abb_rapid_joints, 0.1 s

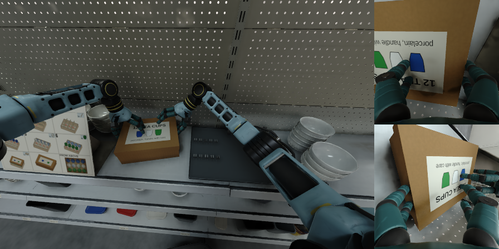R joints 65 13 -46 60 84 -83 -56, 593 5 116, -1 68 -74, 1 74 68, 100, tips 19 -58 131, 19 58 131, -19 58 131, -19 -58 131. L joints 107 29 -118 65 118 -76 -60, 591 190 100, 0 -12 -99, -1 99 -12, 100, tips 19 58 131, 19 -58 131, -19 -57 131, -19 58 131. Torso joints 767. Base. Head -8 42. Camera 138 -13 524, 73 -11 -67, -15 -99 0
T_ROB_R: MoveAbsJ [65.4,13.0,-45.8,60.1,84.2,-83.3,-55.6], vmax, fine, tool0;
T_ROB_R: g_MoveTo 100.1;
T_ROB_R: Set_thumb [18.7,-58.1,130.8];
T_ROB_R: Set_index [18.6,58.2,131.1];
T_ROB_R: Set_middle [-18.6,57.8,130.9];
T_ROB_R: Set_ring [-18.6,-58.1,130.6];
T_ROB_L: MoveAbsJ [106.9,29.2,-117.6,65.4,117.9,-75.8,-60.4], vmax, fine, tool0;
T_ROB_L: g_MoveTo 99.9;
T_ROB_L: Set_thumb [18.5,58.0,131.0];
T_ROB_L: Set_index [18.6,-58.1,131.2];
T_ROB_L: Set_middle [-18.6,-57.4,130.9];
T_ROB_L: Set_ring [-18.6,58.3,131.1];
Set_torso [767.3];
Set_base [0.0,0.0,0.0];
Set_head [-8.5,42.1];

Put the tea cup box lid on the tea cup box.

T_ROB_R: MoveAbsJ [65.0,12.0,-45.5,59.7,84.6,-82.0,-55.8], vmax, fine, tool0;
T_ROB_R: g_MoveTo 84.8;
T_ROB_R: Set_thumb [18.6,-46.1,133.7];
T_ROB_R: Set_index [18.6,57.6,131.6];
T_ROB_R: Set_middle [-18.6,57.6,131.3];
T_ROB_R: Set_ring [-18.6,-44.1,133.6];
T_ROB_L: MoveAbsJ [106.5,29.7,-117.2,65.2,118.4,-75.6,-60.9], vmax, fine, tool0;
T_ROB_L: g_MoveTo 84.9;
T_ROB_L: Set_thumb [18.5,46.0,132.9];
T_ROB_L: Set_index [18.6,-57.9,130.9];
T_ROB_L: Set_middle [-18.6,-57.8,130.9];
T_ROB_L: Set_ring [-18.6,45.0,133.7];
Set_base [0.0,0.2,0.0];
